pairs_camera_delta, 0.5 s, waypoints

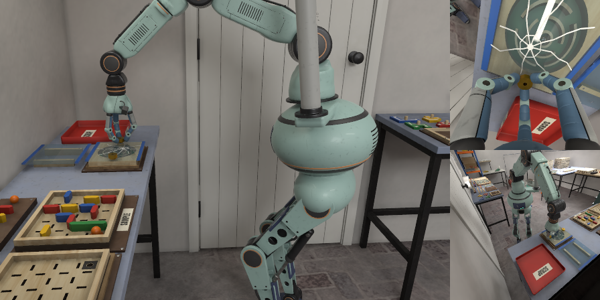R -355 -42 1290, -1 94 35, -100 -2 1, 21, tips 0 -19 146, 16 9 146, -16 8 146. Base. Camera 457, 2 -94 -34

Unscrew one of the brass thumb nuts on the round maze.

position x=+0 y=-1 z=+0 rotation rx=+1.1 ry=-64.3 rz=-23.8 grip=-15 thumb thumb_x=+0 thumb_y=+8 thumb_z=-3 index index_x=-10 index_y=-6 index_z=-5 middle middle_x=+12 middle_y=-5 middle_z=-6 | base forward=+0 left=+0 turn_left=+0.0
